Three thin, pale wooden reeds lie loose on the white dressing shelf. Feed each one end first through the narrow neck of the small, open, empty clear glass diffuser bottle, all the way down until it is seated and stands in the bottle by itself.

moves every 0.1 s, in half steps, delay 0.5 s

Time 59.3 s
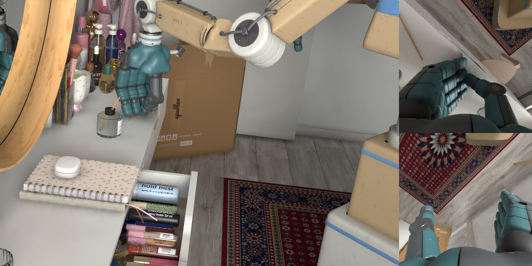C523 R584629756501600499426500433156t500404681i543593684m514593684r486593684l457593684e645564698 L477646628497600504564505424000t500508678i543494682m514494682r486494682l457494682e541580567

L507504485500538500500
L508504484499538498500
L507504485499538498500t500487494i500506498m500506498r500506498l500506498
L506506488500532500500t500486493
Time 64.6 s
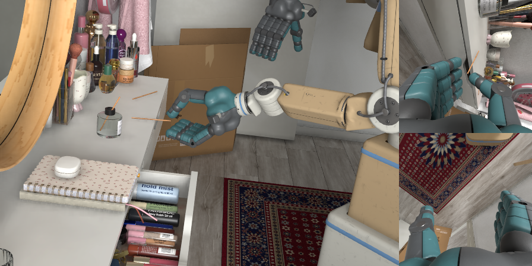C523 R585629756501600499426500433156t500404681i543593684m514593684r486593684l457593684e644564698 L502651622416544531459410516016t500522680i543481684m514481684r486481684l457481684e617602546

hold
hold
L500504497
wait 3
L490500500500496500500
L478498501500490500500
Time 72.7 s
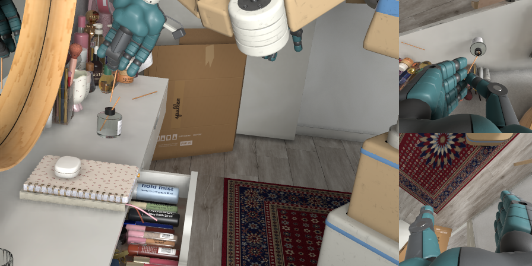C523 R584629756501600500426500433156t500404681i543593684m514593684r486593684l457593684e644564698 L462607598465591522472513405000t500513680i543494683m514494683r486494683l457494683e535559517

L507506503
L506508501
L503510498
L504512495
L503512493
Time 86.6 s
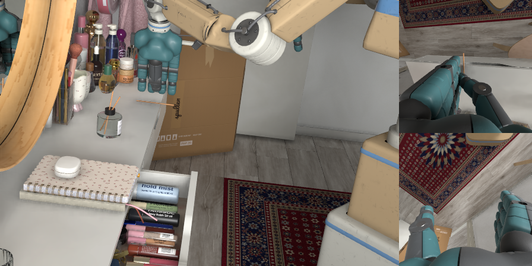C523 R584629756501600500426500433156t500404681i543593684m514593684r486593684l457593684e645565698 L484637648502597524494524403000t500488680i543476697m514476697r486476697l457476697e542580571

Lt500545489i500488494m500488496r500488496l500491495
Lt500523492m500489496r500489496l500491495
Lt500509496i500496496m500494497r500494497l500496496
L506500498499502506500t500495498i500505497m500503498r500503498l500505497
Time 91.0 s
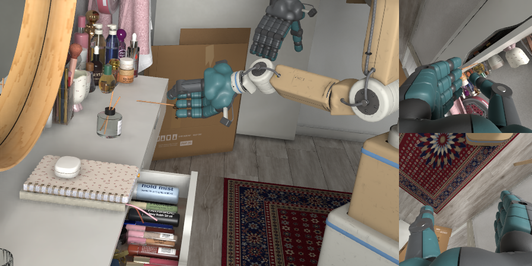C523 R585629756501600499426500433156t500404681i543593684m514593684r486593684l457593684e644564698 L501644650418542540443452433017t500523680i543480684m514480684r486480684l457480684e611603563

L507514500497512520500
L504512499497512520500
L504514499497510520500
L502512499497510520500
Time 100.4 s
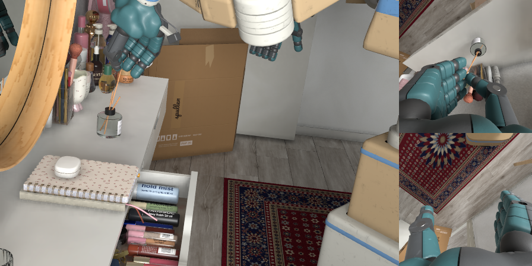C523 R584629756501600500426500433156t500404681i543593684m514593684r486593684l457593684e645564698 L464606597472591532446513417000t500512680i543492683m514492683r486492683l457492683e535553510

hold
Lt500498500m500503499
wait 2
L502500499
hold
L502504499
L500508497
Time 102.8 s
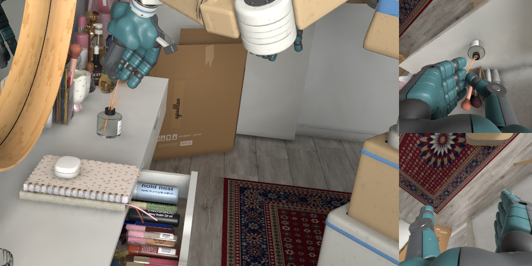C523 R585629756501600500426500433156t500404681i543593684m514593684r486593684l457593684e645564698 L463613596472591532446513417000t500512680i543492683m514492683r486492683l457492683e537557511

L499510496
L500510497
L500510497
L502510496
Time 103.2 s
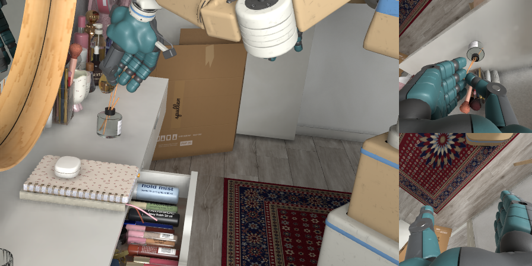C523 R585629756501600500426500433156t500404681i543593684m514593684r486593684l457593684e645564698 L463615595472591532446513417000t500512680i543492683m514492683r486492683l457492683e538558511

L502512496
L502510496
L502510496
L502510496
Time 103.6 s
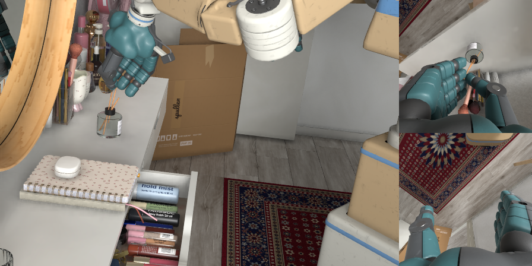C523 R585629756501600500426500433156t500404681i543593684m514593684r486593684l457593684e645564698 L462618594472591532446513417000t500512680i543492683m514492683r486492683l457492683e538559512

L500510497
L500510497
L500510497
L502510496
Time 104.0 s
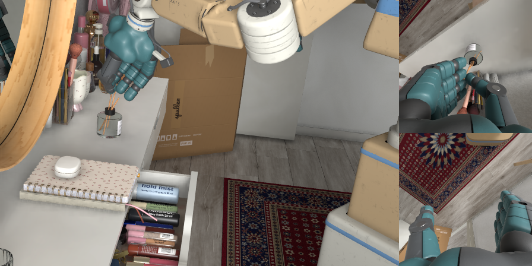C523 R585629756501600500426500433156t500404681i543593684m514593684r486593684l457593684e645564698 L462620594472591532446513417000t500512680i543492683m514492683r486492683l457492683e539561512

L503508498
hold
Lt500497499m500501500
hold
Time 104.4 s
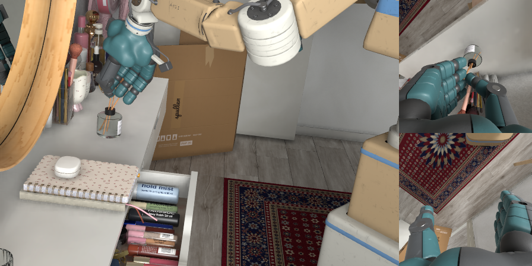C523 R585629756501600500426500433156t500404681i543593684m514593684r486593684l457593684e645564698 L461622593472591532446513417000t500512680i543492683m514492683r486492683l457492683e540562513

Lt500499499
hold
hold
hold
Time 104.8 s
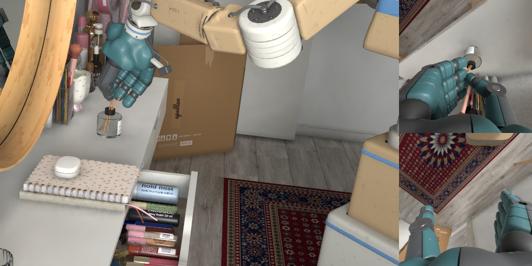C523 R585629756501600500426500433156t500404681i543593684m514593684r486593684l457593684e645564698 L461624593472591532446513417000t500512680i543492683m514492683r486492683l457492683e540563513

Lt500502500i500497500m500497500r500497500l500497500
Lt500507501i500492501m500492501r500492501l500492501
Lt500511501i500489501m500492500r500492500l500489501
Lm500491501r500491501
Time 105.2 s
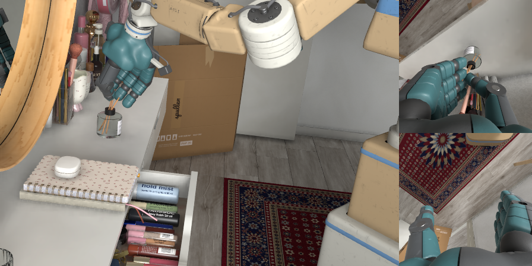C523 R585629756501600500426500433156t500404681i543593684m514593684r486593684l457593684e645564698 L461624593472591532446513417000t500511680i543492683m514492683r486492683l457492683e540563513

hold
Li500497500m500497500r500497500l500497500
hold
hold
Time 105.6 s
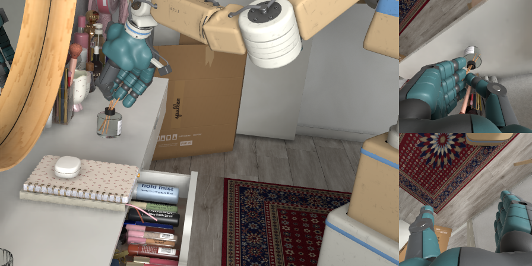C523 R585629756501600500426500433156t500404681i543593684m514593684r486593684l457593684e645564698 L461624593472591532446513417000t500513680i543490683m514490683r486490683l457490683e540563513

hold
L508478504t500503500i500498500m500498500r500498500l500498500
L515454511t500508500i500492500m500492500r500492500l500492500
L536440516t500513500i500488500m500488500r500488500l500488500
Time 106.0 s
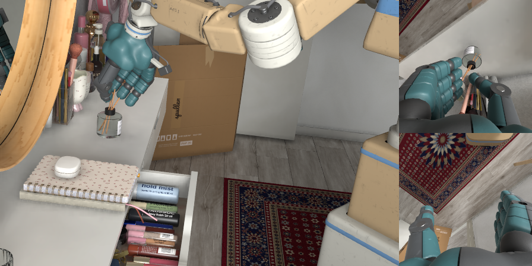C523 R585629756501600500426500433156t500404681i543593684m514593684r486593684l457593684e645564698 L461624593472591532446513417015t500522681i543481684m514481684r486481684l457481684e540563513

L556438519t500511500
L571442520
L577452518
L576458517
L569464514
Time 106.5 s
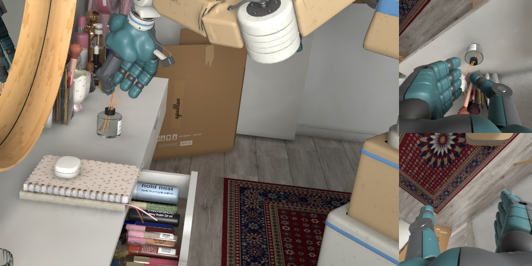C523 R584629756501600500426500433156t500404681i543593684m514593684r486593684l457593684e645564698 L463618594472590532446513417023t500525681i543477684m514477684r486477684l457477684e539560512

L557472511
L540482508
L522490504
hold
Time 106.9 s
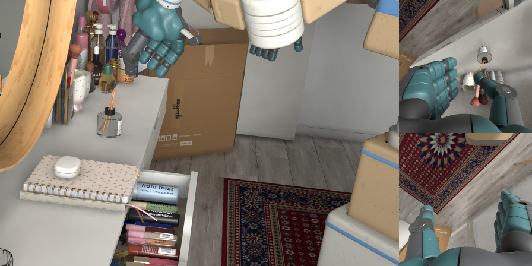C523 R585629756501600499426500433156t500404681i543593684m514593684r486593684l457593684e645564698 L478606599471590532446512416040t500534681i543469684m514469684r486469684l457469684e539552505

hold
hold
hold
hold
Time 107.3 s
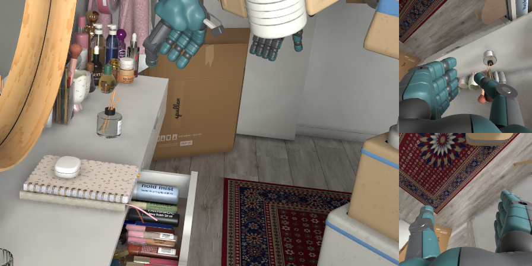C523 R585629756501600499426500433156t500404681i543593684m514593684r486593684l457593684e644564699 L488600601472590532446513416040t500535681i543469684m514469684r486469684l457469684e539547502

hold
hold
hold
hold
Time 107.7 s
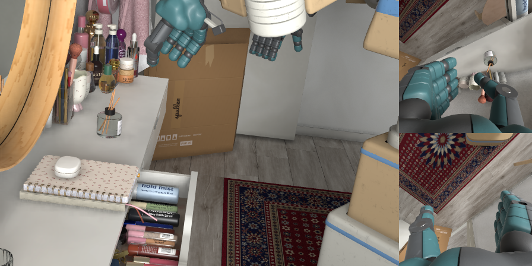C523 R584629756501600500426500433156t500404681i543593684m514593684r486593684l457593684e644564698 L488600601472591532446513417041t500535681i543469684m514469684r486469684l457469684e538547502

hold
hold
hold
hold
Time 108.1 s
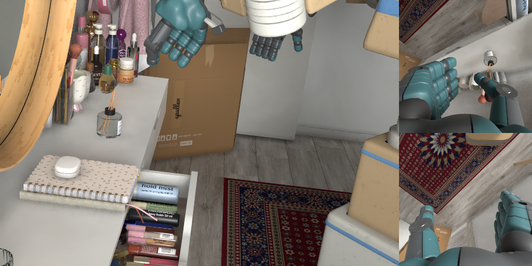C523 R585629756501600500426500433156t500404681i543593684m514593684r486593684l457593684e644564698 L488600601472591532446513417041t500535681i543469684m514469684r486469684l457469684e538547502

hold
hold
hold
hold
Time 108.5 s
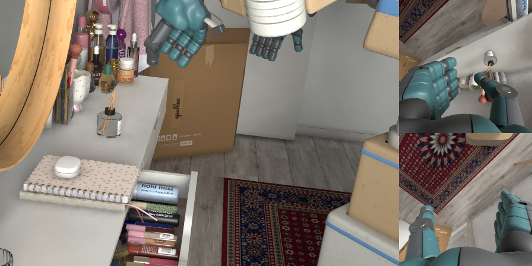C523 R585629756501600500426500433156t500404681i543593684m514593684r486593684l457593684e644564698 L488600601472591532446513417041t500535681i543469684m514469684r486469684l457469684e538547502

done
